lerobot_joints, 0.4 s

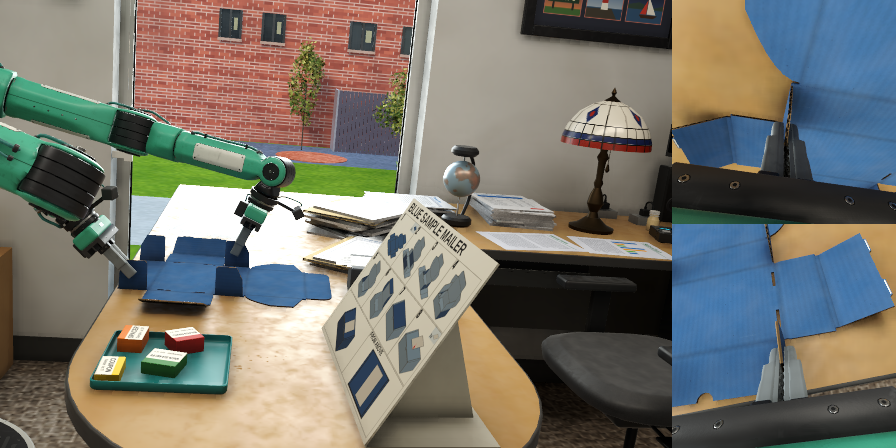R joints 76 28 -111 128 -159 95 -64, 494 -89 43, 70 -7 -71, -12 -99 -2, 2. L joints 76 2 -79 30 82 -105 21, 718 97 45, -39 5 -92, -13 -99 0, 3. Torso joints 552. Base. Camera 628 -1559 502, 19 96 -22, 98 -17 9
{"right_j1.pos": 76.4, "right_j2.pos": 28.5, "right_j3.pos": -111.0, "right_j4.pos": 128.1, "right_j5.pos": -158.8, "right_j6.pos": 94.9, "right_j7.pos": -64.5, "right_grip.pos": 2, "left_j1.pos": 76.5, "left_j2.pos": 1.6, "left_j3.pos": -78.7, "left_j4.pos": 29.7, "left_j5.pos": 82.0, "left_j6.pos": -104.8, "left_j7.pos": 20.9, "left_grip.pos": 2, "t1.pos": 551.7, "forward.pos": 0.0, "left.pos": 0.0, "turn_left.pos": 0.0}

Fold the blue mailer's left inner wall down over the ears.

{"right_j1.pos": 79.8, "right_j2.pos": 32.0, "right_j3.pos": -103.4, "right_j4.pos": 123.1, "right_j5.pos": -134.6, "right_j6.pos": 84.8, "right_j7.pos": -75.5, "right_grip.pos": 0, "left_j1.pos": 73.9, "left_j2.pos": 14.7, "left_j3.pos": -77.7, "left_j4.pos": 58.8, "left_j5.pos": 76.8, "left_j6.pos": -95.1, "left_j7.pos": 35.2, "left_grip.pos": 0, "t1.pos": 551.6, "forward.pos": 0.0, "left.pos": 0.1, "turn_left.pos": 0.0}
